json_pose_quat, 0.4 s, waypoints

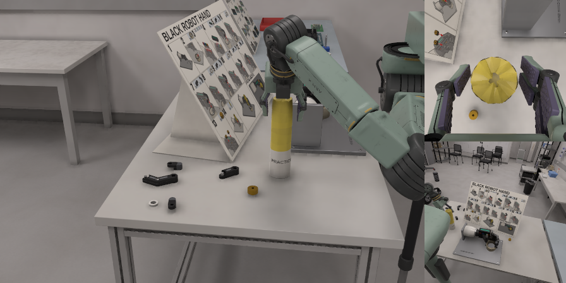R 523 52 177, 0 -50 -86, -100 0 0, 72. Base. Camera 512 1155 609, 15 -89 -43, -99 -16 -2
{"arm": {"position": [0.523, 0.052, 0.177], "rotation": [0.185, 0.683, -0.682, 0.185], "gripper": 0.072}, "base": [0.000, 0.000, 0.000]}

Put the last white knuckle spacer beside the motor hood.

{"arm": {"position": [0.532, 0.104, 0.247], "rotation": [0.182, 0.700, -0.668, 0.175]}}
